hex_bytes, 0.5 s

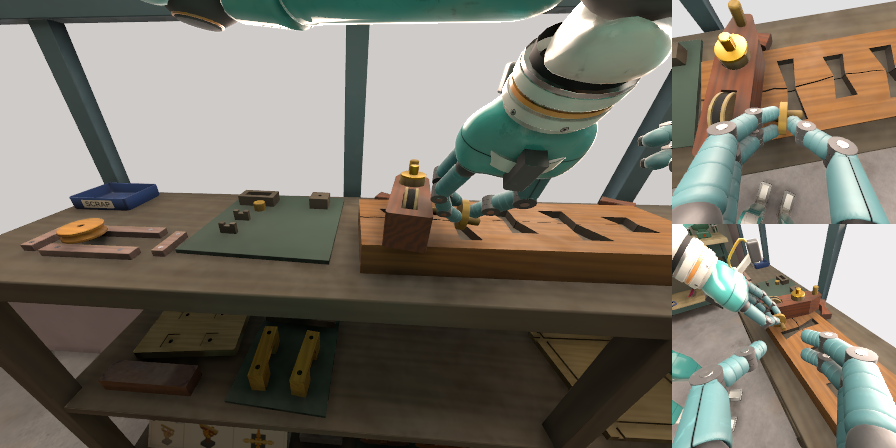R 300 43 213, -76 44 48, 53 0 85, 37, tips 0 -28 145, 12 26 146, -12 26 146. L 162 120 270, 13 79 60, 96 6 -28, 5, tips 0 10 146, 12 -13 146, -12 -12 146. Base. Head 33 28. Camera 223, 0 47 88, 100 0 0

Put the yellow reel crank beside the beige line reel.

800800800800800800B45800800800800800800800800800800800800800800800E4080084F8078007CC7F68007B3806800800800800800
